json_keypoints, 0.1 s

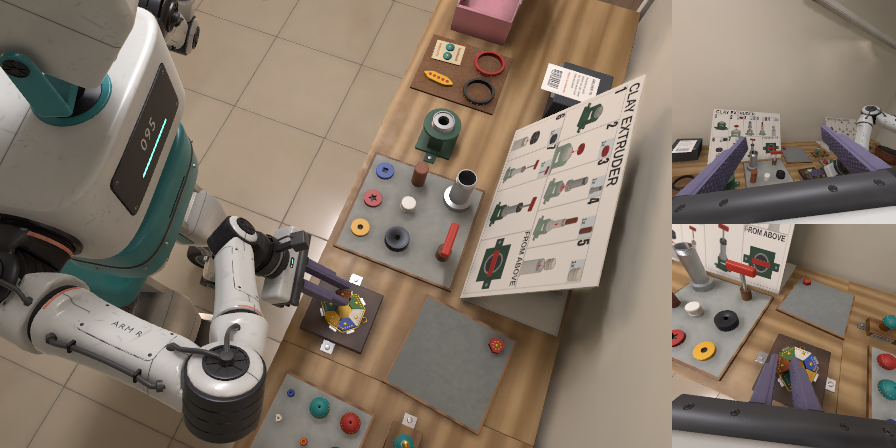R 438 -69 48, 67 3 -74, 4 -100 0, 21. L 266 321 391, 81 -58 -7, -53 -78 33, 128. Base. Camera 481 -360 1011, -7 40 -91, 98 19 1
{"right": {"points": [357.8, -72.1, 136.6, 437.2, -47.9, 47.5, 439.0, -89.1, 47.5]}, "left": {"points": [168.7, 390.5, 399.4, 226.4, 262.8, 415.2, 305.3, 378.3, 366.7]}, "base": [0.0, 0.0, 0.000]}

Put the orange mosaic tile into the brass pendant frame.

{"right": {"points": [358.4, -75.5, 134.6, 438.0, -54.9, 45.5, 439.5, -89.1, 45.5]}, "left": {"points": [168.7, 390.5, 399.3, 226.4, 262.9, 415.2, 305.3, 378.4, 366.7]}}
